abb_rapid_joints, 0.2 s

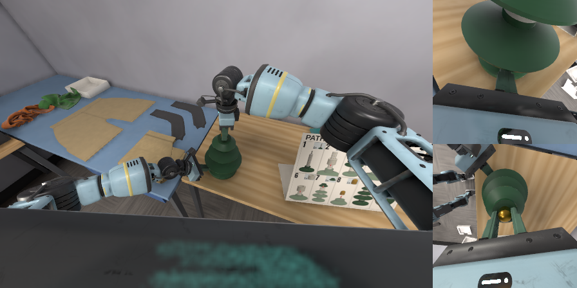R joints 96 9 -87 73 -94 91 -30, 505 -6 1033, 1 1 -100, 100 8 1, 27. L joints 54 38 -80 91 -109 18 -21, 475 55 829, 39 -73 -56, -88 -47 0, 0. Torso joints 509. Base. Head 3 49. Camera 101 4 1432, 66 3 -75, 5 -100 0
T_ROB_R: MoveAbsJ [96.3,8.7,-86.9,73.3,-94.0,90.8,-30.1], vmax, fine, tool0;
T_ROB_R: g_MoveTo 26.8;
T_ROB_L: MoveAbsJ [53.9,37.6,-79.7,90.8,-108.7,17.7,-20.7], vmax, fine, tool0;
T_ROB_L: g_MoveTo 0.0;
Set_torso [509.1];
Set_base [0.0,0.0,0.0];
Set_head [2.9,48.7];

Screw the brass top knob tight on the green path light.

T_ROB_R: MoveAbsJ [96.3,8.6,-86.7,73.3,-94.5,91.0,-15.2], vmax, fine, tool0;
T_ROB_R: g_MoveTo 23.8;
T_ROB_L: MoveAbsJ [53.9,37.0,-79.9,89.9,-108.9,18.1,-20.6], vmax, fine, tool0;
Set_base [-0.1,-0.2,0.0];
